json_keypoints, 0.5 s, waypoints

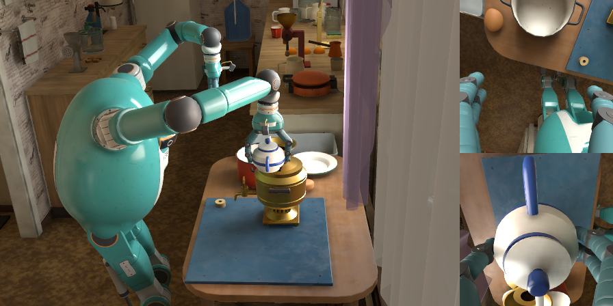R 465 -296 334, -2 0 -100, -98 21 2, 92, tips 0 -57 146, 12 53 147, -12 53 147. L 348 205 350, 1 0 -100, 0 -100 0, 126, tips 0 75 145, 12 -74 147, -12 -74 147. Camera 232 -1825 1085, 7 90 -43, 99 -10 -6
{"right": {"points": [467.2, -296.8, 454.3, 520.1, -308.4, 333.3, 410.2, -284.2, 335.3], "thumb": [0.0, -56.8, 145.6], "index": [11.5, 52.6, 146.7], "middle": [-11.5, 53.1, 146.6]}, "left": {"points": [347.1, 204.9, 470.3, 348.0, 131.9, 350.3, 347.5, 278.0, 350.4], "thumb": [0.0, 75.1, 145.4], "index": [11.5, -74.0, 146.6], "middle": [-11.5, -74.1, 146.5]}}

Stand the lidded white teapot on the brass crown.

{"right": {"points": [521.1, -164.7, 484.2, 566.7, -175.0, 363.3, 471.1, -153.8, 365.1], "thumb": [0.0, -29.3, 144.4], "index": [11.5, 30.1, 145.8], "middle": [-11.5, 32.5, 145.8]}, "left": {"points": [346.9, 205.3, 470.5, 347.9, 132.2, 350.6, 347.4, 278.3, 350.5]}}
